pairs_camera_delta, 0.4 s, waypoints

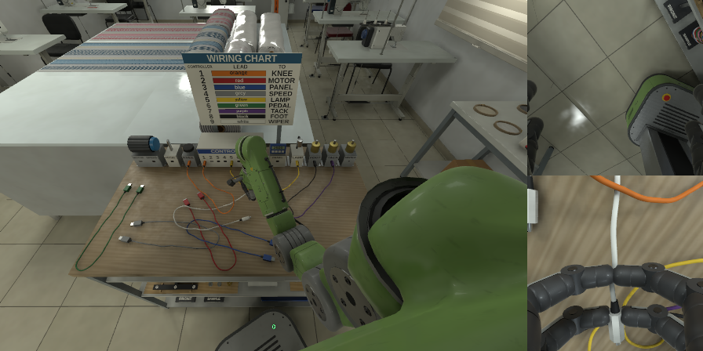R -49 69 821, -4 59 80, -51 -70 49, 0, tips 19 -7 130, 18 5 130, -18 11 129, -18 -11 129. L -566 519 465, 0 65 76, 61 -60 51, 126, tips 18 74 147, 18 -74 147, -18 -74 147, -18 74 147. Base. Head -30 50. Camera 717, 0 -65 -76

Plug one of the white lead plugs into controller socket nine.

R: position x=+11 y=-35 z=+17 rotation rx=+6.5 ry=-23.7 rz=-18.2 grip=+1 thumb thumb_x=+0 thumb_y=+16 thumb_z=-12 index index_x=+0 index_y=-24 index_z=-20 middle middle_x=+0 middle_y=-22 middle_z=-16 ring ring_x=+0 ring_y=+23 ring_z=-16 | L: position x=+0 y=+0 z=+0 | base forward=+0 left=+0 turn_left=+0.0
